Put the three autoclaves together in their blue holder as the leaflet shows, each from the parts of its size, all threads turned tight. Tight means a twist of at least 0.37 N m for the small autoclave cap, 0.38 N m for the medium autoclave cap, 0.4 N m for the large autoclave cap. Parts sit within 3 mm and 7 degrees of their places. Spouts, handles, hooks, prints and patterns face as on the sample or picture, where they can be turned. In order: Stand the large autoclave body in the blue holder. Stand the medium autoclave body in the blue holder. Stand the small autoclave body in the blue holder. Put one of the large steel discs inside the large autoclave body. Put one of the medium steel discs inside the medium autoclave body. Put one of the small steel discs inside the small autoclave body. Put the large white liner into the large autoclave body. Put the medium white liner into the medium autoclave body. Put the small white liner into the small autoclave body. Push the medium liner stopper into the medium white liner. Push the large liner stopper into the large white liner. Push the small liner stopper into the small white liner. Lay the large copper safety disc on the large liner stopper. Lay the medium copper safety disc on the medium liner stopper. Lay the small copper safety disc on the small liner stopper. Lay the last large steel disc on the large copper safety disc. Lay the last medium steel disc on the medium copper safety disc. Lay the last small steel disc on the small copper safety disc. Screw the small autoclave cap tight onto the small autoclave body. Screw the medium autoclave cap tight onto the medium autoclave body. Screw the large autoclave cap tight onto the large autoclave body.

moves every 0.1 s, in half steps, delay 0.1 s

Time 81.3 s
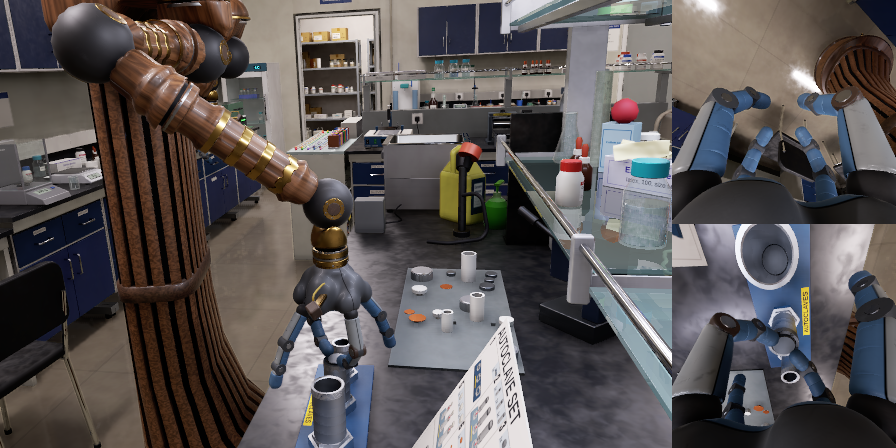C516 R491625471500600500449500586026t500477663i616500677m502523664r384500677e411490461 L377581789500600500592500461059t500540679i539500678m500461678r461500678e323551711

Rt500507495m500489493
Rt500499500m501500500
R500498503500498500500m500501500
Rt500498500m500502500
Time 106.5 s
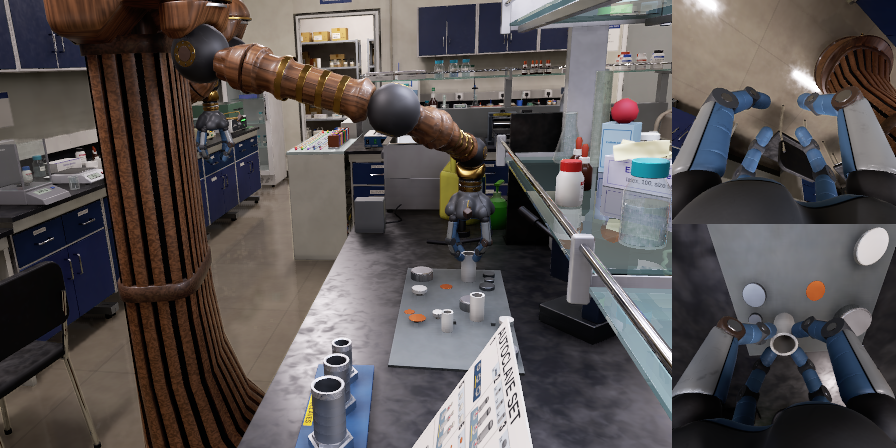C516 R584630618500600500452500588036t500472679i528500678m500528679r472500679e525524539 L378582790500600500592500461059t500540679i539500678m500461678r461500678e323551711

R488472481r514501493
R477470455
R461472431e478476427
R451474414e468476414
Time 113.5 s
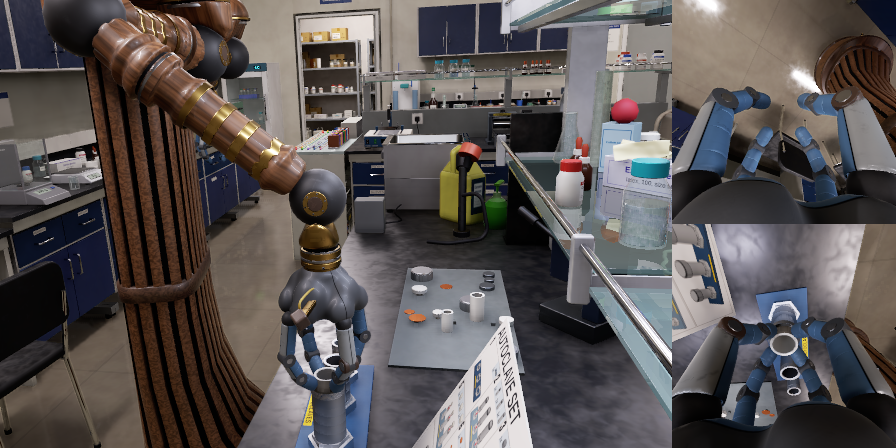C516 R488616444500600500450500586035t500472678i528500678m500528679r472500678e409480461 L377581789500600500592500461059t500540679i539500678m500461678r461500678e323551711

R501498502500498500500t500499500i501500500m500501500r499500500
Rt500498500i502500500m500501500r498500500
R502496503500498500500t500498500i502500500m500502500r498500500
R505486506m500502499
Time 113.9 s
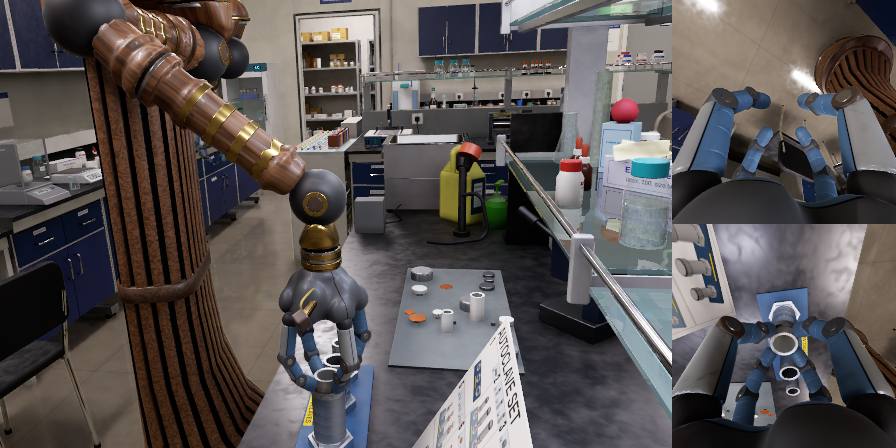C516 R488616444500600500448500586040t500470679i530500679m500530679r470500679e409480461 L377581789500600500592500461059t500540679i539500678m500461678r461500678e323551711

R508478514t500499500
R522480533t500499500i501500500m500502500r499500500
R539488553t500499500i501500500e533488498
R554496569t500499500i501500500r499500500e548490497
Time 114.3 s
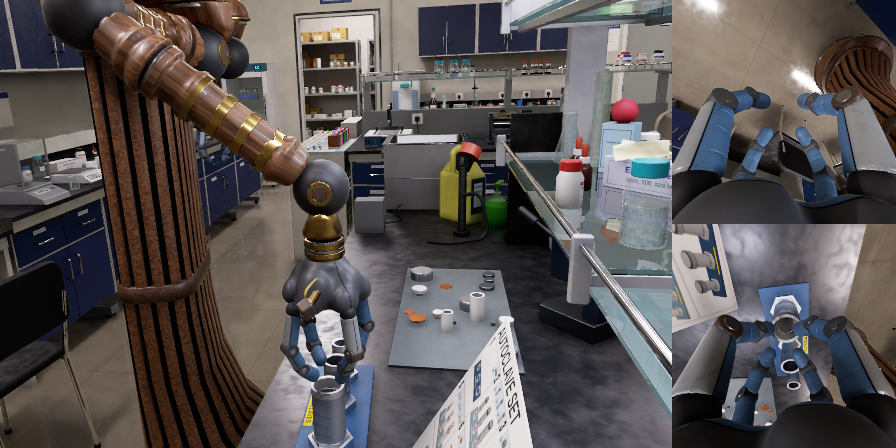C516 R491613449500600500448500585044t500468679i532500679m500532678r469500679e412477461 L377581789500600500592500461059t500540679i539500678m500461678r461500678e323551711

R564502579500500500500e555500497
R566506585e563506498
R565508584e569512499
R564508582e567516500
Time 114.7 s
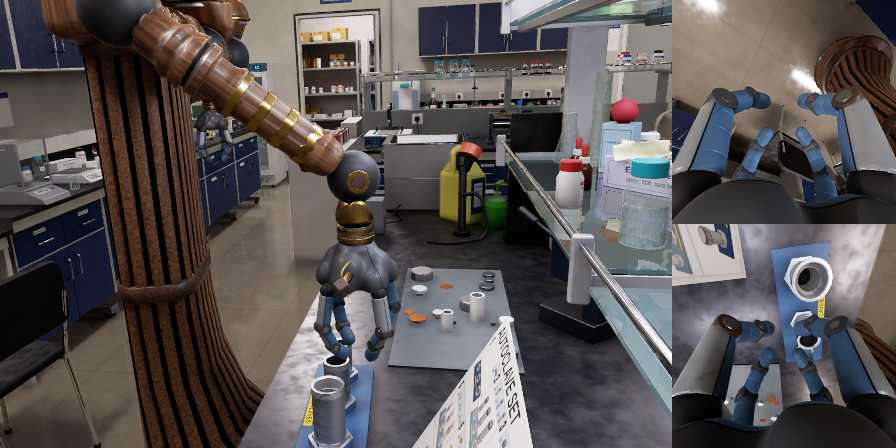C516 R505614466500600500448500585045t500468679i532500679m500532679r468500679e426478461 L378581789500600500592500461059t500540679i539500678m500461678r461500678e323551711

R562508583e567516503
R562508583e569518506
R565508584e574520509
R565508584e577520513
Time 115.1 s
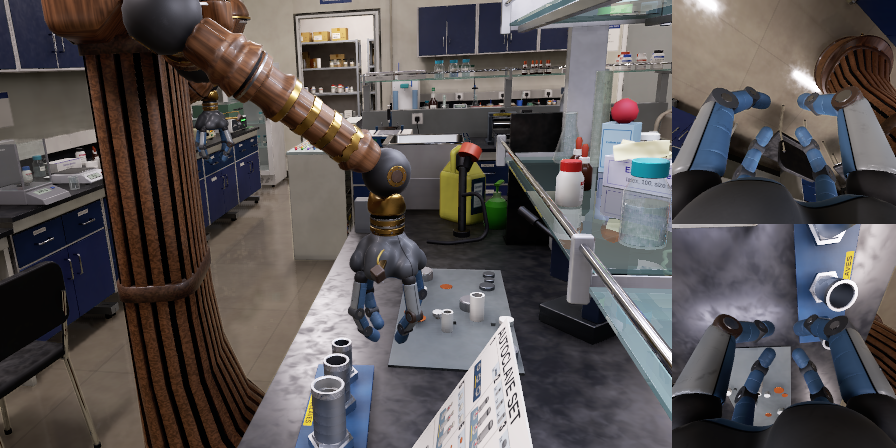C516 R519616484500600500448500585045t500468679i532500679m500532679r468500679e443483462 L378581789500600500592500461059t500540679i539500678m500461678r461500678e323551711

R562510583e574522515
R561510582500502500500e577526520
R561510582e581524525
R564508582e578524527
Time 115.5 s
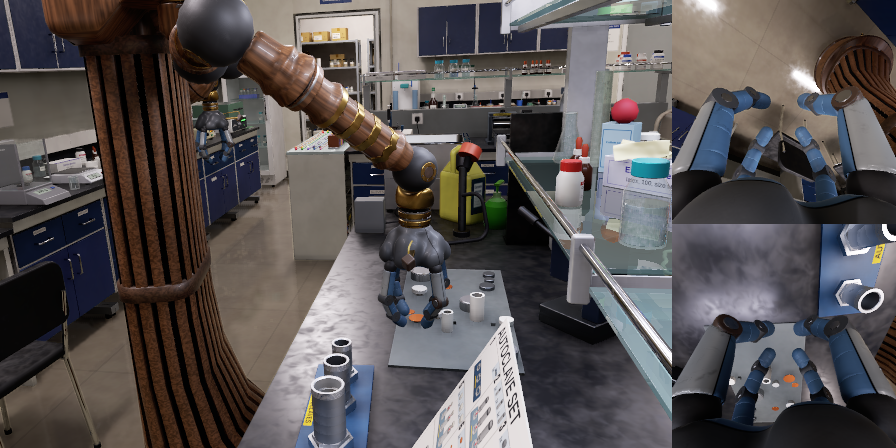C516 R533618503499600500449500586045t500468679i532500679m500532679r468500679e460488467 L378581789500600500592500461059t500540679i539500678m500461678r461500678e323551711

R562508583e574526529
R561508582e578522534
R561508582e577520540
R562510583
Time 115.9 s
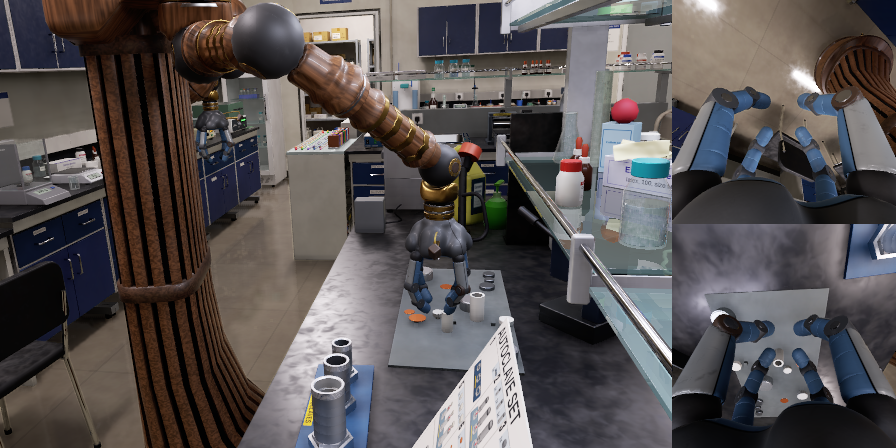C516 R549621523499600500449500586045t500468679i532500679m500532679r468500679e478493475 L378582789500600500592500461059t500540679i539500678m500461678r461500678e323551711

R561508582
R561508582
R561508579e567522553
R557508577e563520555
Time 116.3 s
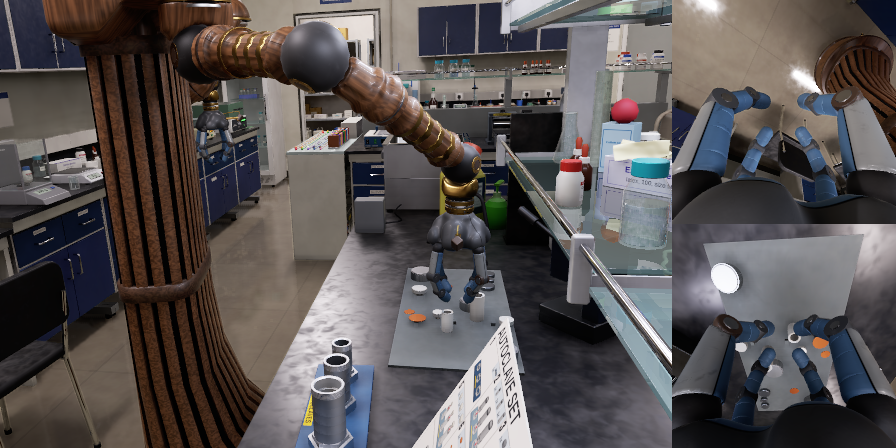C516 R562623539499600500449500586045t500468679i532500679m500532679r468500679e494499486 L378581789500600500592500461059t500540679i539500678m500461678r461500678e323551711

R553508571e558516554
R541508559
R532508546500502497500
R519508526
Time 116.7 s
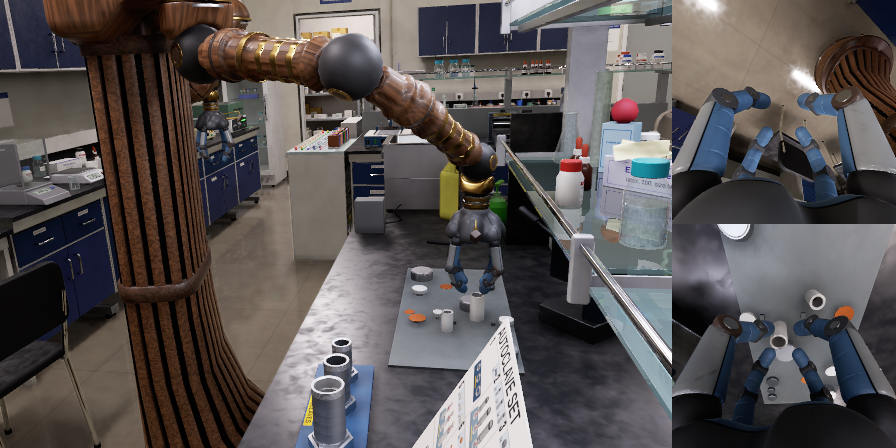C516 R574626554499600500449500586045t500468679i532500679m500532679r468500679e505503497 L378582790500600500592500461059t500540679i539500678m500461678r461500678e323551711

R507510512
R502506503
R498502501
hold
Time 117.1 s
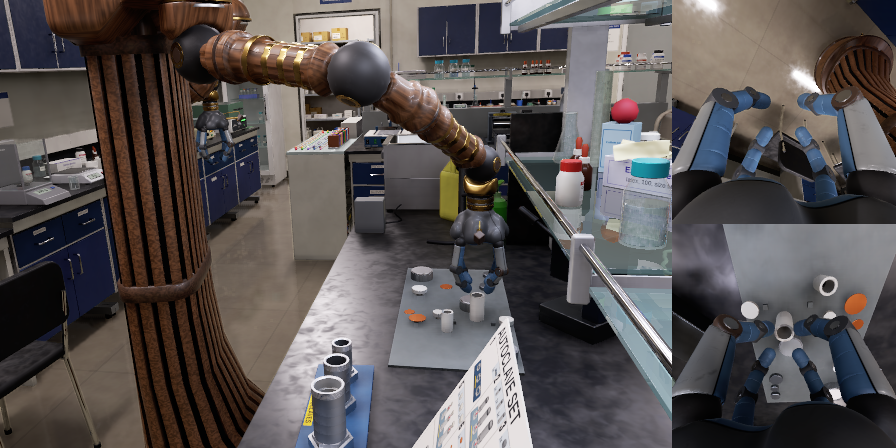C516 R575627556500600500450500586045t500468679i532500679m500532679r468500679e506505498 L378582790500600500592500461059t500540679i539500678m500461678r461500678e323551711

hold
hold
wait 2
R496498498
R495498496
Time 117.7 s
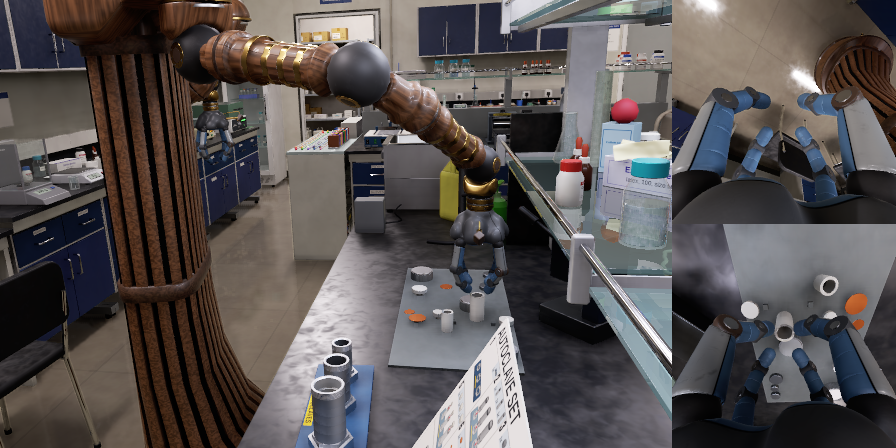C516 R575627556500600500449500586045t500468679i532500679m500532679r468500679e506505498 L378582790500600500592500461059t500540679i539500678m500461678r461500678e323551711

hold
hold
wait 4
R497508500
R499518498
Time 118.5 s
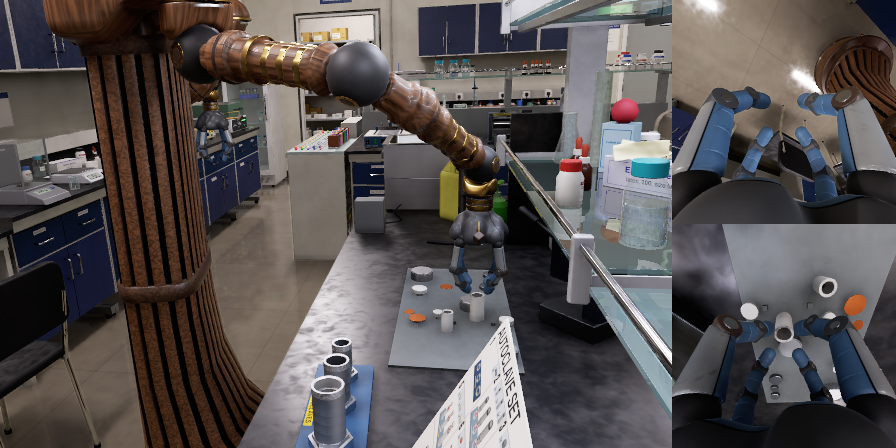C516 R575628556500600500449500586045t500468679i532500679m500532679r468500679e505506498 L378582790500600500592500461059t500540679i539500678m500461678r461500678e323551711

R500526500
R498528501
R498522501e503514508
R499512498e505504506
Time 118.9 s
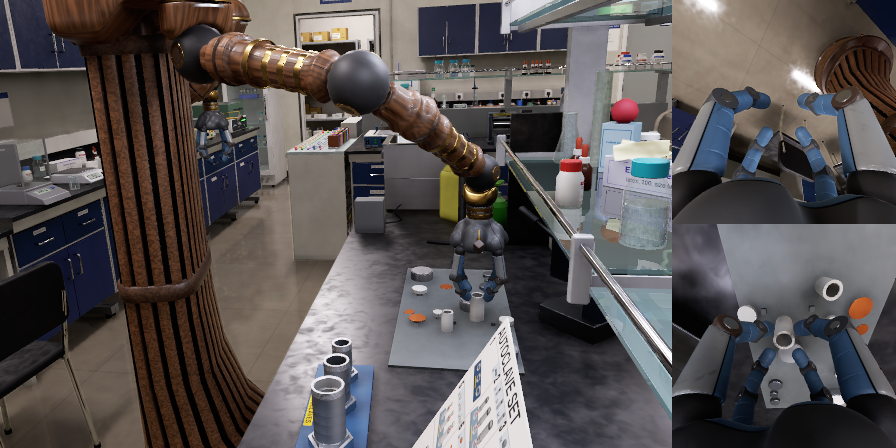C516 R575634556500600500449500586045t500468679i532500679m500532679r468500679e506510499 L378582790500600500592500461059t500540679i539500678m500461678r461500678e323551711

R497504500
hold
hold
hold
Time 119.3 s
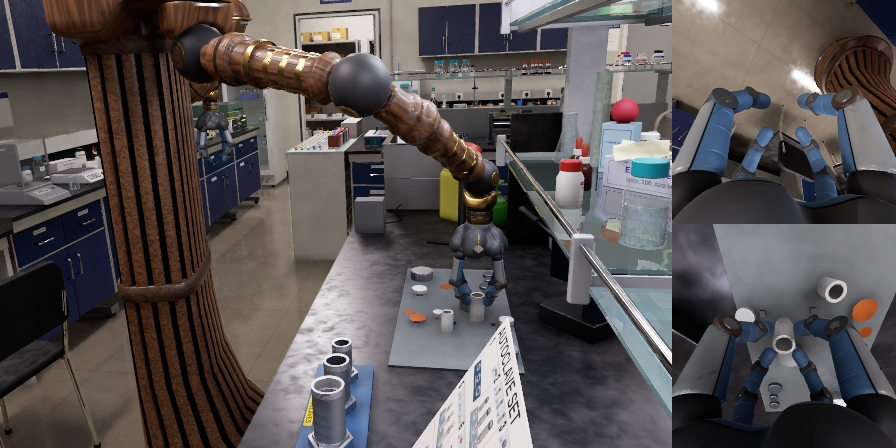C516 R575635556500600500449500586045t500468679i532500679m500532679r468500679e506510499 L378582790500600500592500461059t500540679i539500678m500461678r461500678e323551711

hold
Rt500505500i495500500m500495500r505500500
hold
R498498501500502500500t500505500i495500500m500495500r505500500
Rt500505500i495500500m500495500r506500500
R497500500500502500500t500505500i495500500m500495500r506500500
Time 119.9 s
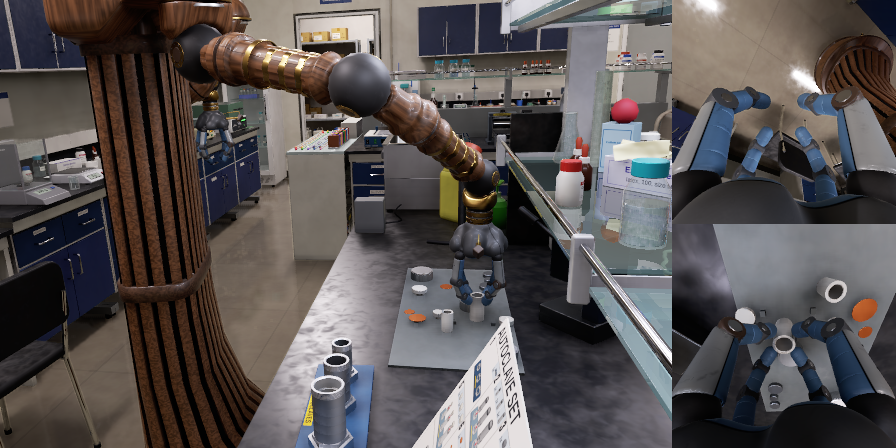C516 R575635556500600500450500587034t500473679i527500679m500527679r473500679e506510499 L378582790500600500592500461059t500540679i539500678m500461678r461500678e323551711

R499500498500502500500t500505500i495500500m500495500r506500500
R499498498500502500500t500502499i497500498m500497498r504500498
R497500500500502500500t500505497i491500495m500491495r509500495
R497498500t500509494i486500492m500486492r515500491
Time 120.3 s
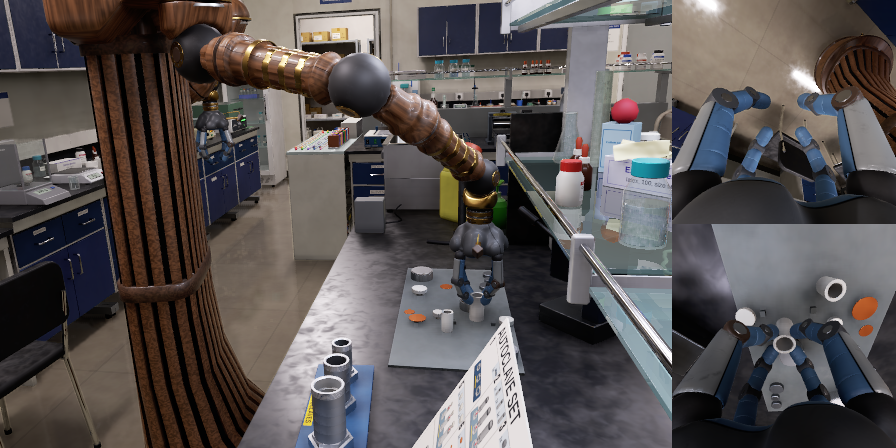C516 R575635556500600500451500587030t500476679i525500679m500525679r476500680e506510499 L378582790500600500592500461059t500540679i539500678m500461678r461500678e323551711

R497490500t500510494i485500492m500485492r516500491
R499478498m500486493r515501492
R496464498t500509496
R487448490
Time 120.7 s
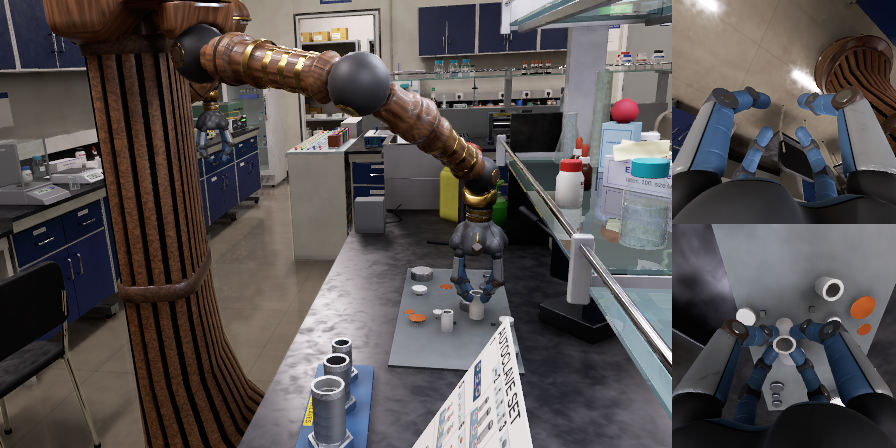C516 R574631555500600500452500588028t500477678i524500678m500524678r477500679e505507498 L378582790500600500592500461059t500540679i539500678m500461678r461500678e323551711

R475438476e480452470
R455444453e461452454
R436460438e441458441
R426472428e433466440
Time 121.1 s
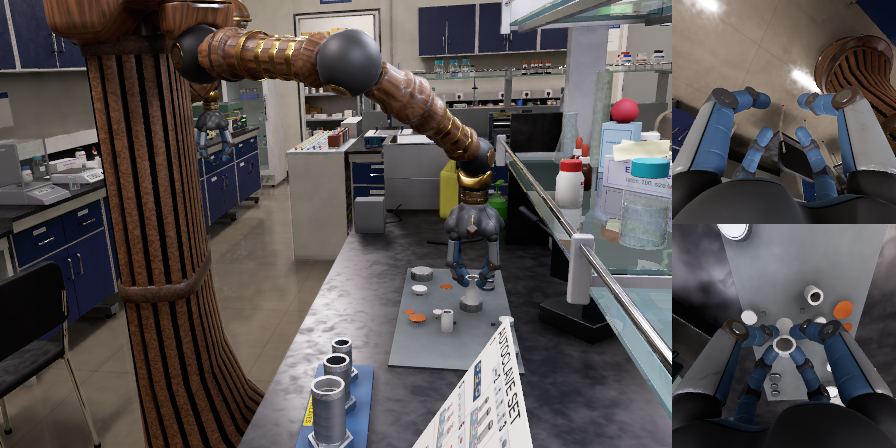C516 R565619546501600500452501588028t500477678i524500678m500524678r477500679e496497488 L378582790500600500592500461059t500540679i539500678m500461678r461500678e323551711

R423478423e426468441
R424480422e423470443
R423482423e420468450
R423482423500498503500
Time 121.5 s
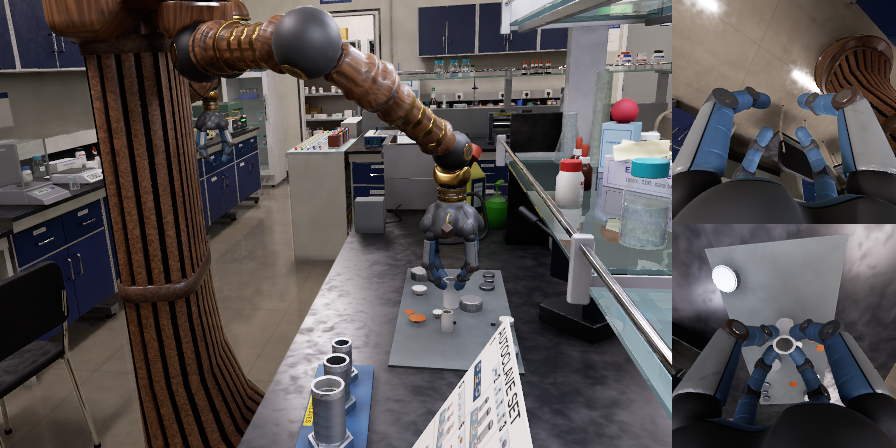C516 R551615531501600500452500588028t500477678i524500678m500524678r477500679e478489475 L378581789500600500592500461059t500540679i539500678m500461678r461500678e323551711

R422482426
R422482426
R421484424500500500500e412466468
R423482423e411462474
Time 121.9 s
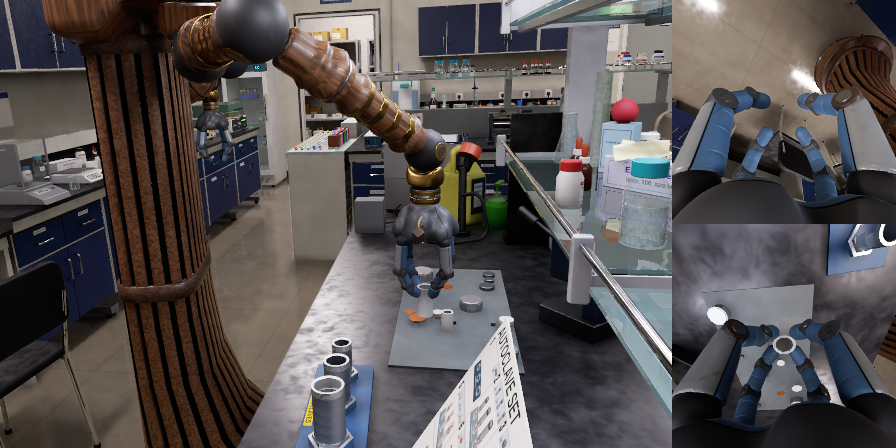C516 R534612514500600500451500587028t500477678i524500678m500524678r477500679e458482466 L378581789500600500592500461059t500540679i539500678m500461678r461500678e323551711

R424482425e409466478
R424482425e407468482
R423484423e412468488
R424484425500498500500
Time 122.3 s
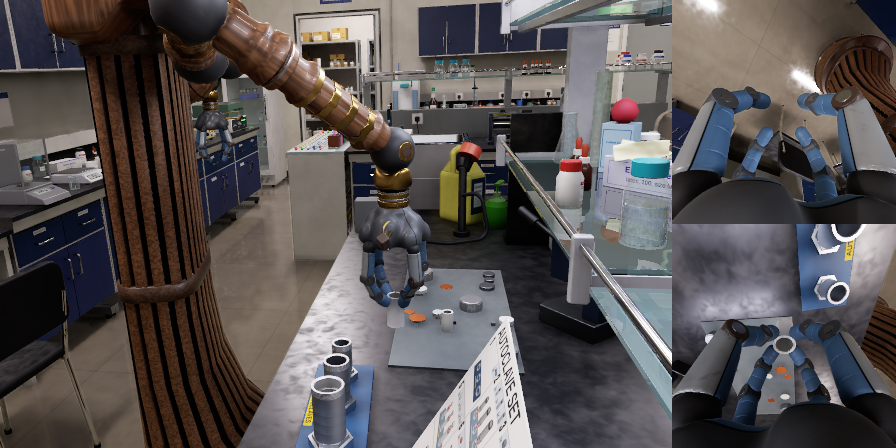C516 R516608496501600500451500587028t500477678i524500678m500524678r477500679e437475462 L378581789500600500592500461059t500540679i539500678m500461678r461500678e323551711

R424484425
R426486428
R431490431500500503500e431476504
R443494443e446480505
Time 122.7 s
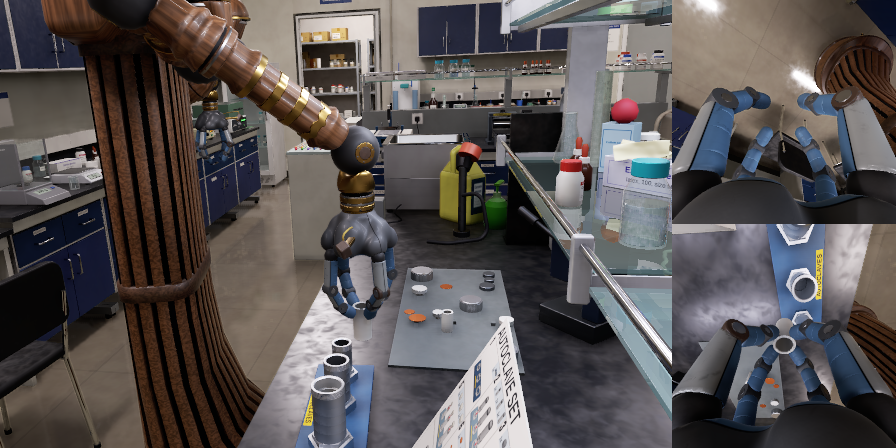C516 R500605480501600500450500587028t500477678i524500678m500524678r477500679e418470462 L377581789500600500592500461059t500540679i539500678m500461678r461500678e323551711

R457500455t500509495i486499493e458494504
R474506472e474500502
R488508487
R496504498
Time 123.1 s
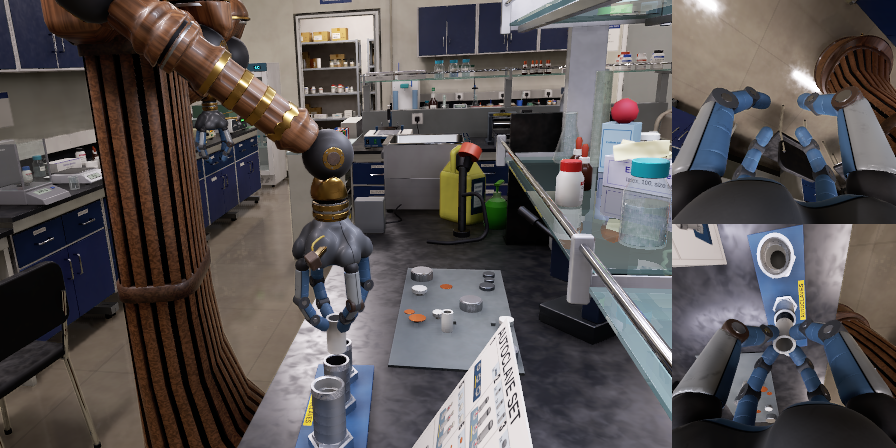C516 R491606471500600501450500587028t500477678i524500678m500524678r477500679e412469463 L377581789500600500592500461059t500540679i539500678m500461678r461500678e323551711

hold
hold
hold
hold
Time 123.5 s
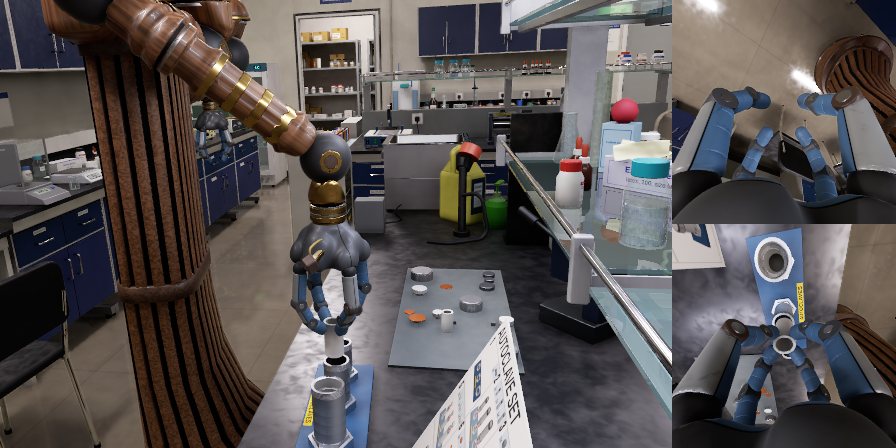C516 R491607470500600500450500587028t500477678i524500678m500524678r477500679e412469463 L378581789500600500592500461059t500540679i539500678m500461678r461500678e323551711

R501500502
R502500503
R504498505
hold
hold
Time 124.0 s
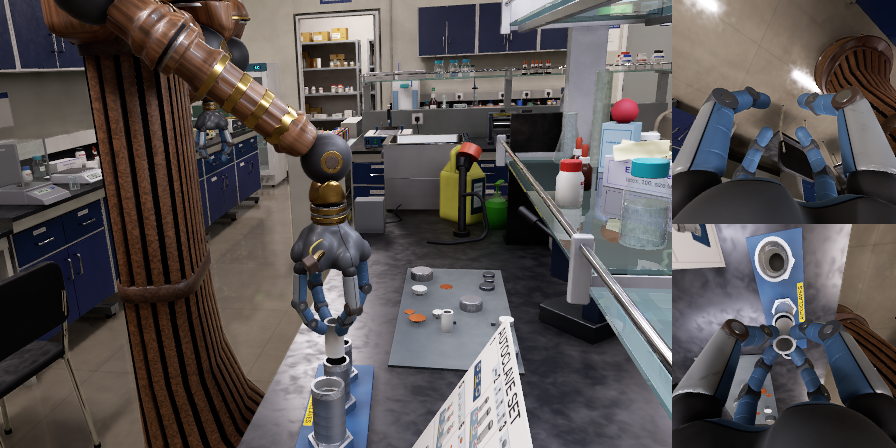C516 R491607471500600500450500587028t500477678i524500678m500524678r477500679e412470463 L377581789500600500592500461059t500540679i539500678m500461678r461500678e323551711

hold
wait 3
R501506502
R501512502
R501512502
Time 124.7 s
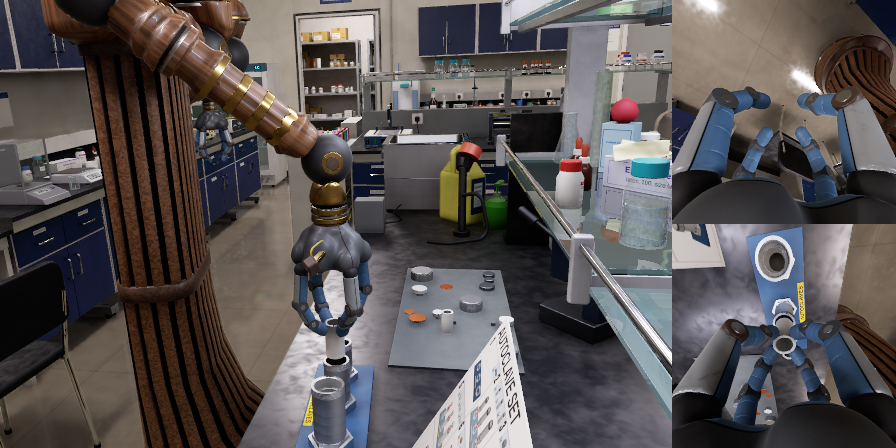C516 R491608471500600500450500587028t500477678i524500678m500524678r477500679e413471462 L377581789500600500592500461059t500540679i539500678m500461678r461500678e323551711

R501512502
R500518503
R500524503
R500534503
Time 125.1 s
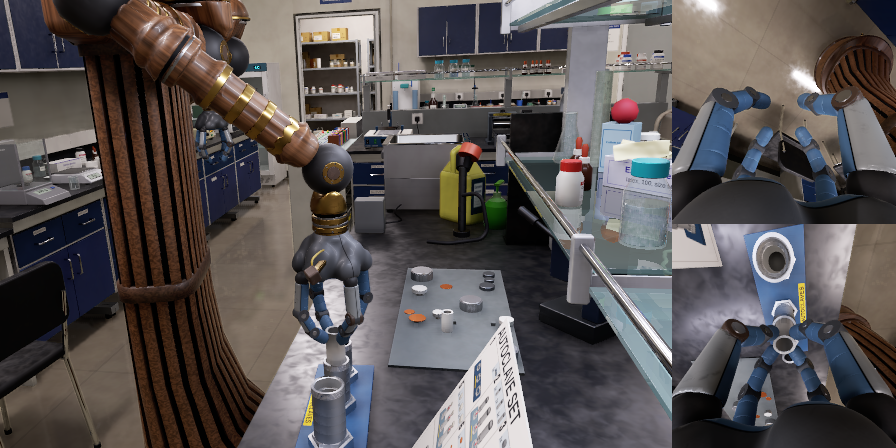C516 R491613470500600500450500587028t500477678i524500678m500524678r477500679e413474462 L377581789500600500592500461059t500540679i539500678m500461678r461500678e323551711

R501542502e514530495
R501534502499498498500
R501522502
R500508503
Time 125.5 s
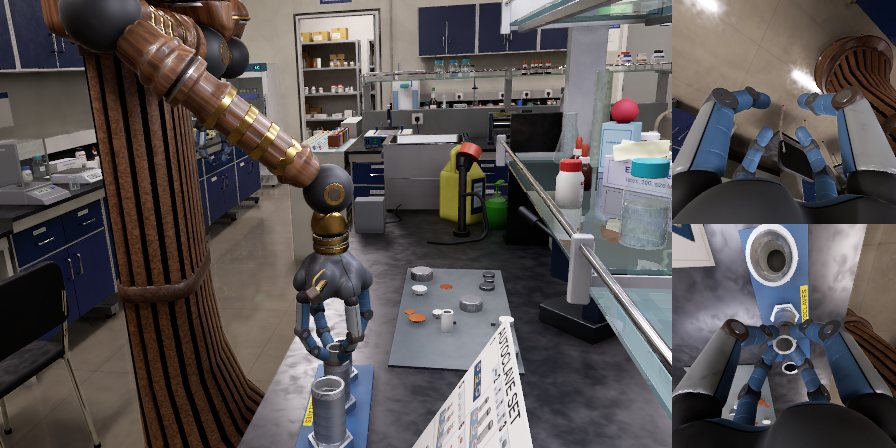C516 R491620470500600500449500586028t500477678i524500678m500524678r477500679e415480461 L378581789500600500592500461059t500540679i539500678m500461678r461500678e323551711

hold
hold
hold
Rt500507497i489499495m500489495r511501495
Rt500502499i496500498m500496498r504500498
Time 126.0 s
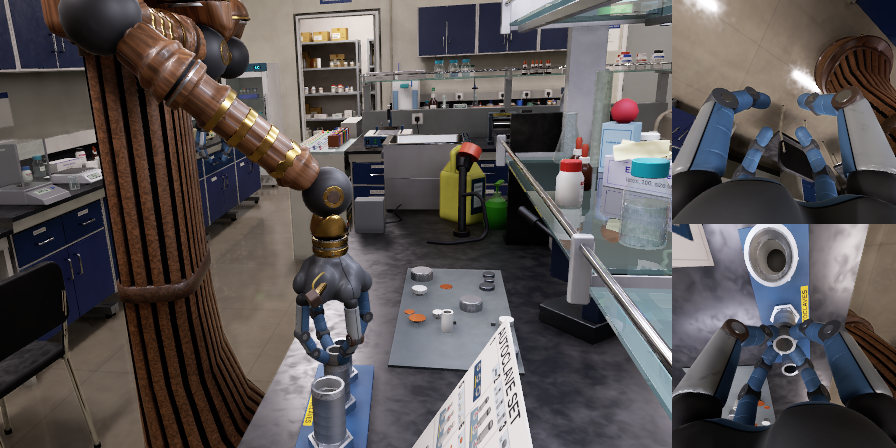C516 R491620470500600500449500586028t500477678i524500678m500524678r477500679e415480461 L377581789500600500592500461059t500540679i539500678m500461678r461500678e323551711

R501498502500498500500t500499500i501500500m500501500r499500500
Rt500499500i501500500m500501500r499500500
R501498502500498500500t500499500i502500500m500502500r499500500
Rt500498499i502500499m500502499r498500499
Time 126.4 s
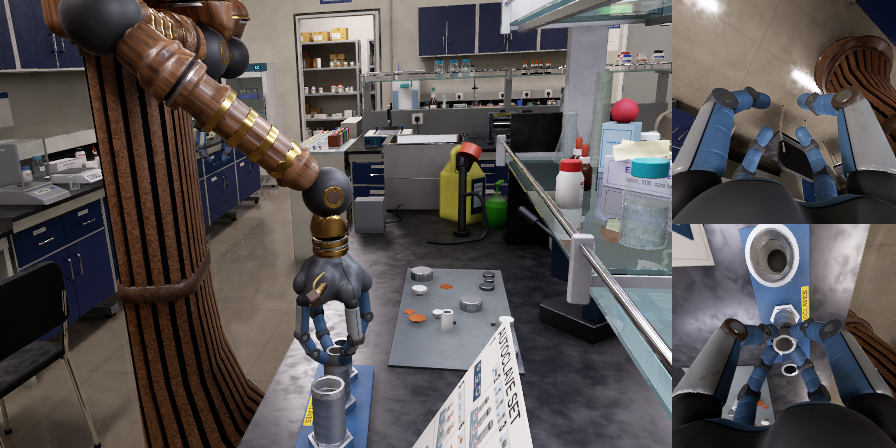C516 R491620470500600500448500586032t500475679i526500679m500527679r474499679e415480461 L377581789500600500592500461059t500540679i539500678m500461678r461500678e323551711

R503488508
R511478514t500498500i501500500m500501500r497500500
R527480532i501500501m500501501
R544488552t500498501i501500501
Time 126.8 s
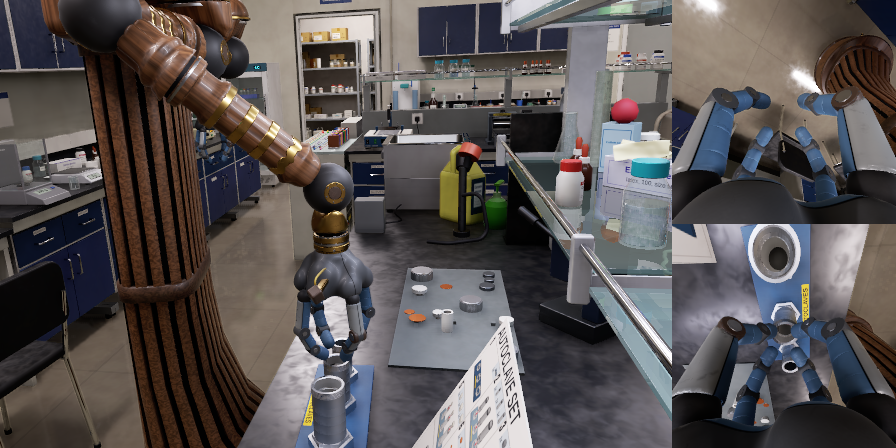C516 R493618472500600500448500585036t500473678i528500678m500528678r472499679e417479461 L377581789500600500592500461059t500540679i539500678m500461678r461500678e323551711

R560498567e566510498
R567504577
R570510580
R570512580
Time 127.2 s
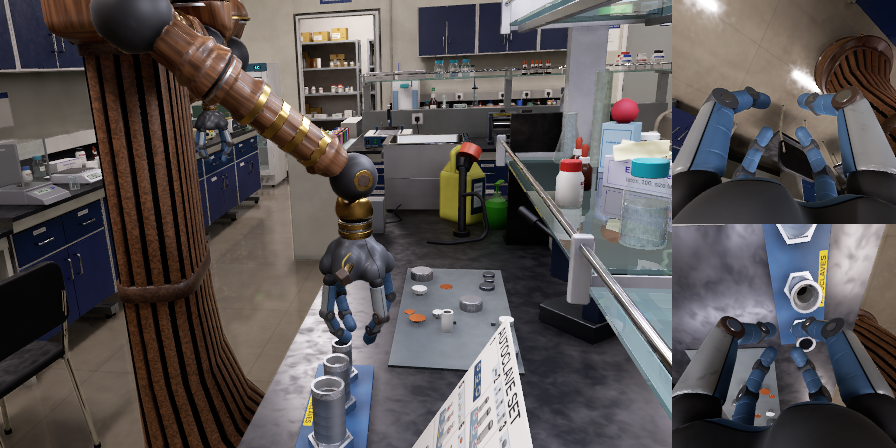C516 R506618487500600500448500585038t500471679i529500679m500529679r471499679e432483461 L378581789500600500592500461059t500540679i539500678m500461678r461500678e323551711

R567514580
R567514580500502500500e585532514
R567514580e589528519
R567514580
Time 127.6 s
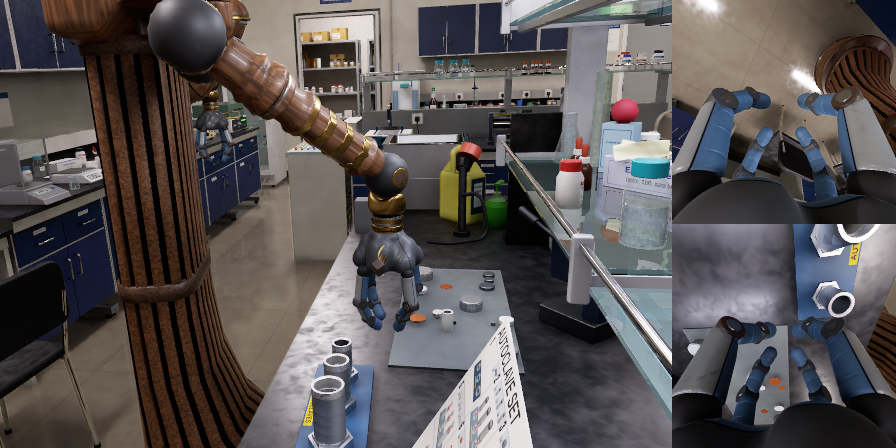C516 R521621505500600500449500586038t500471679i529500679m500529679r471499679e452490464 L378582789500600500592500461059t500540679i539500678m500461678r461500678e323551711

R569516579
R567518580
R566514578
R566512578e579526539
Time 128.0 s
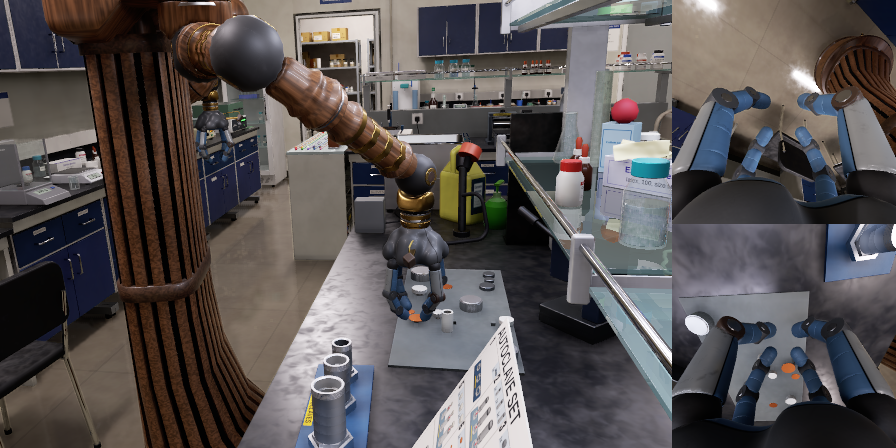C516 R537625522500600500449500586038t500471679i529500679m500529679r471499679e470498471 L378581789500600500592500461059t500540679i539500678m500461678r461500678e323551711

R562514576
R559512569499502498500
R547512557
R535512544
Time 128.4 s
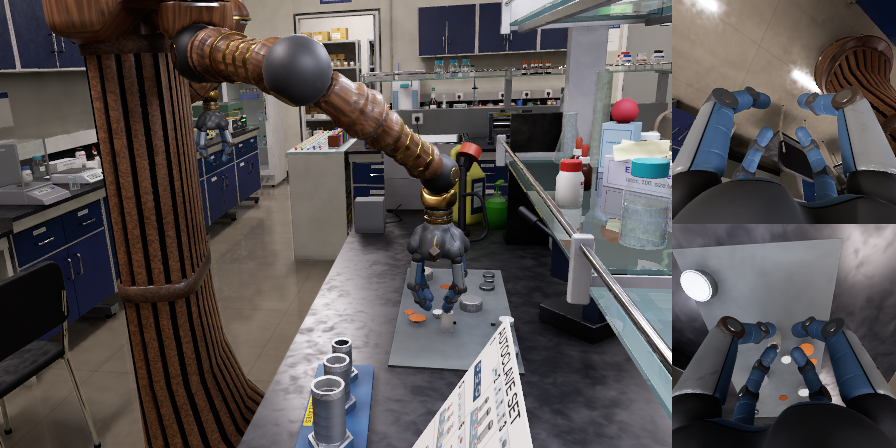C516 R551628538500600500450500586038t500471679i529500679m500529679r471499679e486504480 L378582789500600500592500461059t500540679i539500678m500461678r461500678e323551711

R520512527
R508510511
R501506504
hold
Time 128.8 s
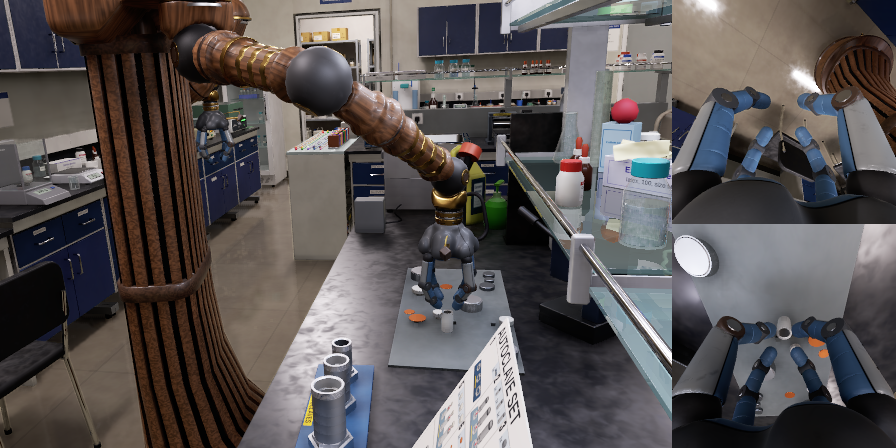C516 R555631543500600500450500586038t500471679i529500679m500529679r471499679e489507483 L378582789500600500592500461059t500540679i539500678m500461678r461500678e323551711

hold
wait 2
R497498500
R496498498
R496498498
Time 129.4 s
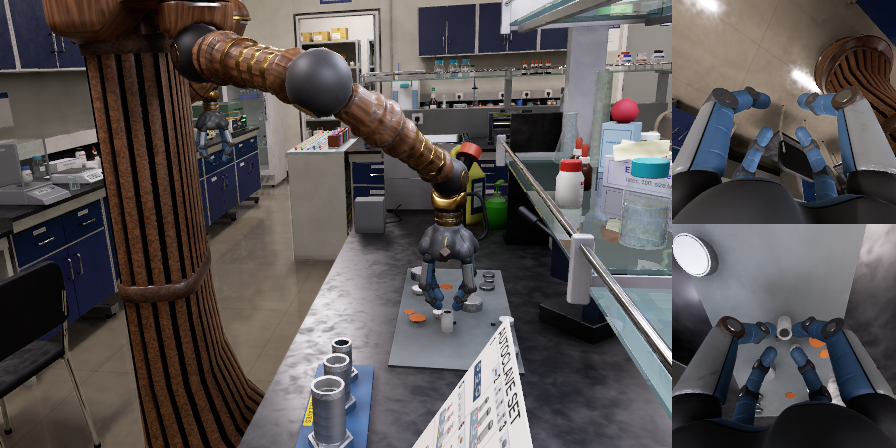C516 R555631543500600500450500586038t500471679i529500679m500529679r471499679e489507483 L378582789500600500592500461059t500540679i539500678m500461678r461500678e323551711

hold
R497498500
hold
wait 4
R497508500
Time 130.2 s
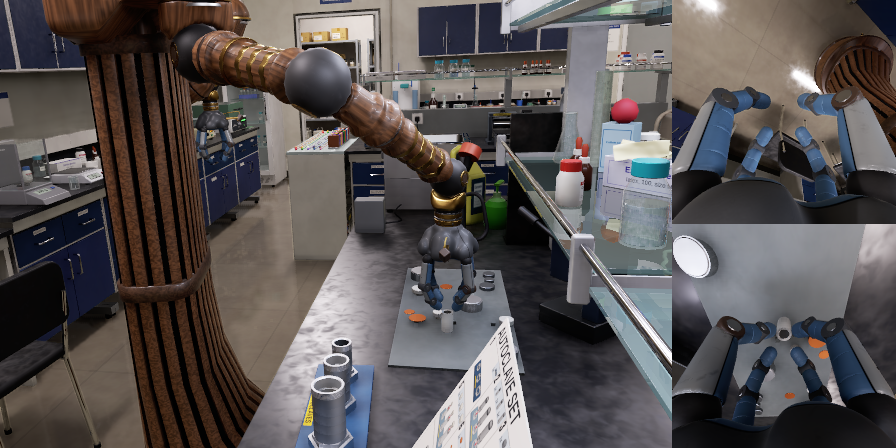C516 R554632543500600500450500586038t500471679i529500679m500529679r471499679e489507483 L378582789500600500592500461059t500540679i539500678m500461678r461500678e323551711

R497518500e502508503
R498526501e504512505
R498528501e505516506
R497522500
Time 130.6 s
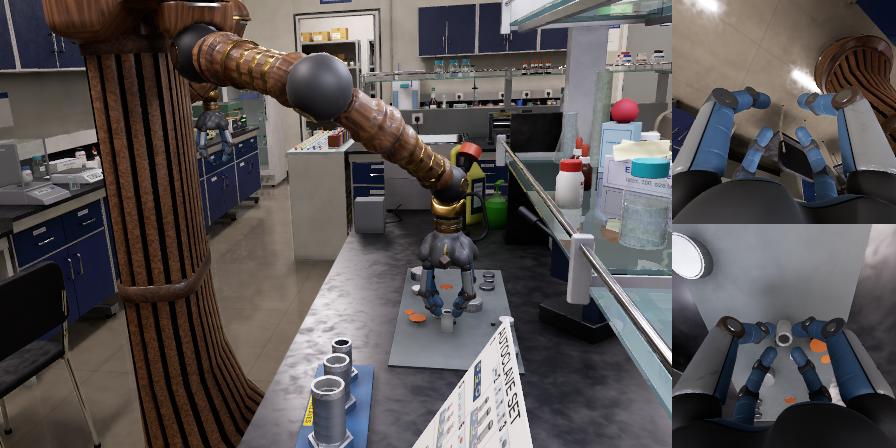C516 R554638543500600500450500586038t500471679i529500679m500529679r471499679e490510484 L378582789500600500592500461059t500540679i539500678m500461678r461500678e323551711

R497512500500500500500
R498504501
hold
hold
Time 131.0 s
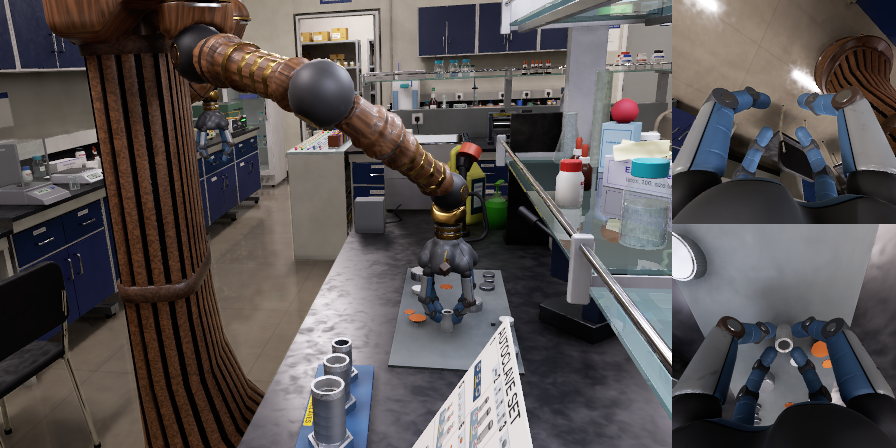C516 R554639543500600500450500586038t500471679i529500679m500529679r471499679e490512485 L378582789500600500592500461059t500540679i539500678m500461678r461500678e323551711

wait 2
Rt500505500i495500500m500495500r505501500
R497498500500502500500
Rt500505500i495500500m500495500r505500500
R498498501500502500500t500505500i495500500m500495500r505500500
Rt500505500i495500500m500495500r505500500
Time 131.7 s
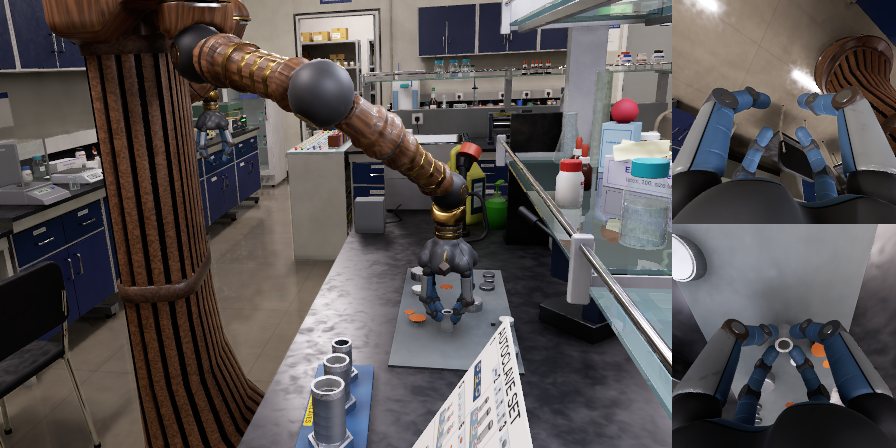C516 R554639543500600500451500587027t500477679i524500679m500524679r476500679e490512485 L378582789500600500592500461059t500540679i539500678m500461678r461500678e323551711

R498500501500502500500t500505500i494500500m500495500r505500500
Rt500501499i498500499m500498499r502500499
R497498500500502500500t500505497i493500496m500492496r507500496
R497496500t500509494i487500492m500487492r513500492
